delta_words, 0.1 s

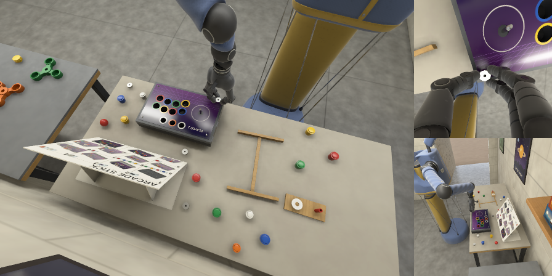R 45 680 477, 0 100 1, -82 0 58, 13, tips 0 -18 176, 15 18 178, -15 17 178. Base. Camera 765, -1 92 40, 100 1 0

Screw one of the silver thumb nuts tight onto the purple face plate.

R left 1 near 1 cw 25 close 13t500507497i500493498m500496499 B500500500
